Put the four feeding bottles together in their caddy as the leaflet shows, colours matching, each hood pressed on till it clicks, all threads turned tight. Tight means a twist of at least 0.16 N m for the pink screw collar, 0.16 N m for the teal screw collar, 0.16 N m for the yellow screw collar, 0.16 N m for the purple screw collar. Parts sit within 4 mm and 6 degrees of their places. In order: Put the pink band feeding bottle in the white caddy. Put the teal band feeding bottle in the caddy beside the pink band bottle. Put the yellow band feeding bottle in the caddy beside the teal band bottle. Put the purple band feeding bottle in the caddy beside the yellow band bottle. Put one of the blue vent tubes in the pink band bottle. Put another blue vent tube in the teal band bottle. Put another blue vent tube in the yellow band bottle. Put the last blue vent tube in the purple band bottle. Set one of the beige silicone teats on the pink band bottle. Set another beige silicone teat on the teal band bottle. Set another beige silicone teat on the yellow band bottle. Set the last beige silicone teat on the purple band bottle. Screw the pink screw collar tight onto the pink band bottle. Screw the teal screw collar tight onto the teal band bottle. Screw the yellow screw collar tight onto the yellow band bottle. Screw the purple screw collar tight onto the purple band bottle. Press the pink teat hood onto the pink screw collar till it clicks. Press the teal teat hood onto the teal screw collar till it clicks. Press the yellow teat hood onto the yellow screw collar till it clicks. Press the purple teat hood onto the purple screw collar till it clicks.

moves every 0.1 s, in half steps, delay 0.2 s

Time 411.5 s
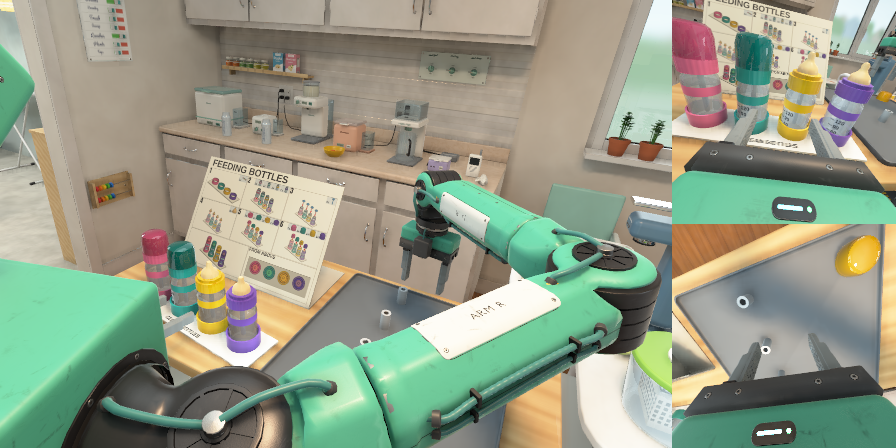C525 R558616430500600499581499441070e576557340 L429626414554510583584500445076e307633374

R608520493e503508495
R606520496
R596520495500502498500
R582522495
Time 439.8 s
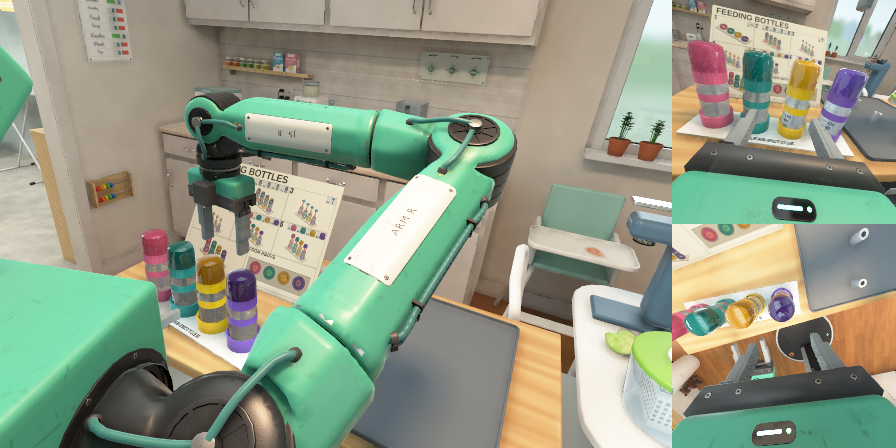C525 R458583404501600500584499445076e544530369 L425620408554509583584500445076e305632373

hold
hold
hold
hold
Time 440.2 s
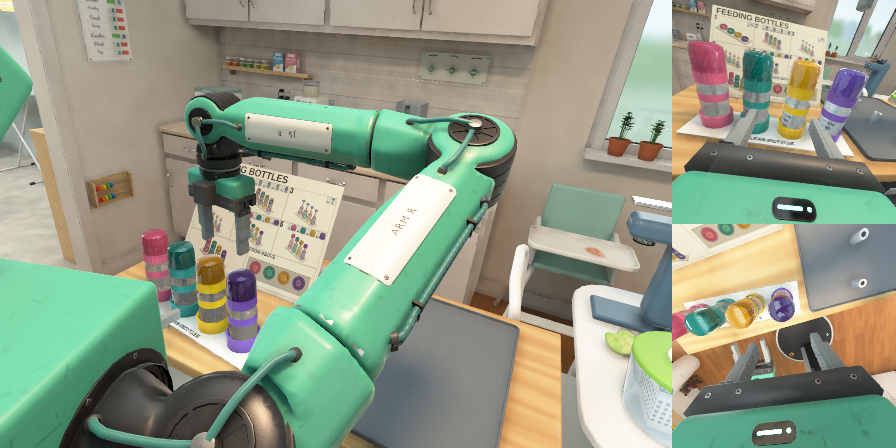C525 R458583404501600500584499445076e544530369 L425620408554509583584500445076e305632373

done
